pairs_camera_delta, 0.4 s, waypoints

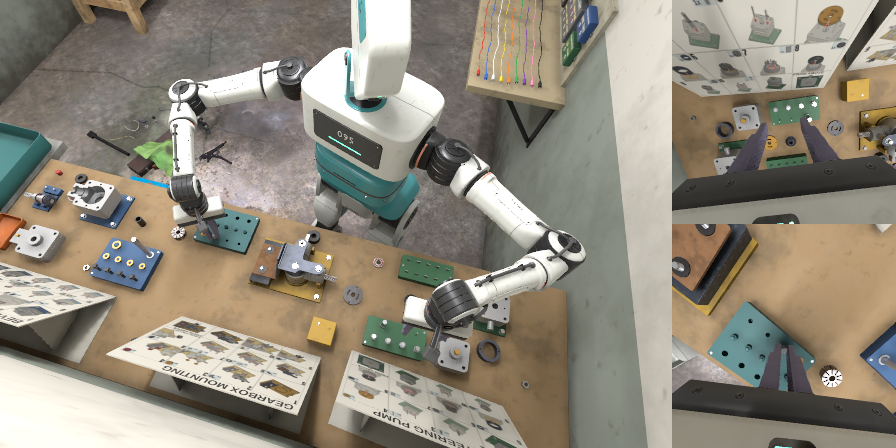R -382 32 1160, -2 47 88, -96 25 -15, 11. L 197 254 865, -2 47 88, -96 -24 11, 60. Base. Camera 1090, 2 -47 -88

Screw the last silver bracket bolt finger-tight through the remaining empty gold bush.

R: position x=+12 y=-57 z=-109 rotation rx=+0.0 ry=-3.0 rz=-5.7 grip=-11 | L: position x=+0 y=+0 z=+0 rotation rx=+0.0 ry=+0.1 rz=+0.0 | base forward=+0 left=+0 turn_left=+0.0
